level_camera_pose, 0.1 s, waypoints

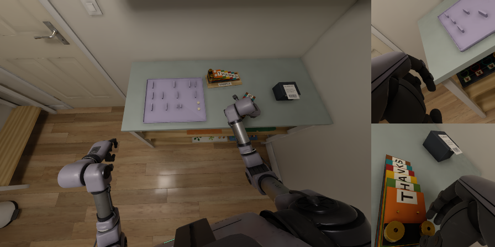R 369 699 335, 0 100 0, 93 0 36, 25, tips 15 26 124, 22 66 125, 5 66 125, -12 43 56, -28 41 50. L -359 638 95, 0 100 0, 15 0 -99, 15, tips 15 -25 109, 23 -67 109, 5 -43 74, -11 -40 66, -27 -38 59. Base. Head -17 69. Camera 784, 0 93 36, 100 0 0
R592675334500600500593500536025t500500500i500500500m500500500r500500500l500500500 L410659274500600500515500401015t500500500i500500500m500500500r500500500l500500500 B500500500 E500500

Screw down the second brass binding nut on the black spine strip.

R593673334500600500560500580031t500498500i501504500m500504500r500497509l500498506 L410660274500600500514500401015i501500500 E501500
